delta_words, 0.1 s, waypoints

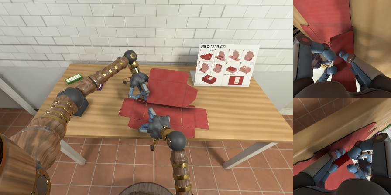R 26 712 430, -35 61 71, -27 -79 54, 14, tips 0 1 178, 35 0 132, 0 34 132, -34 0 132. L -5 680 581, 34 78 -52, -35 62 70, 12, tips 0 -2 178, 35 0 132, 3 -33 131, -39 -1 135. Base. Camera 728, 0 76 65, 100 0 0

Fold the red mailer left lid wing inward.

R down 8 away 2 tipaway 0 open 19t500482508i500500500m500499500r500500500 L right 5 down 20 near 20 tipaway 3 cw 7 tipleft 7 open 10t500509505i500500500m495499500r504502496 B500500501
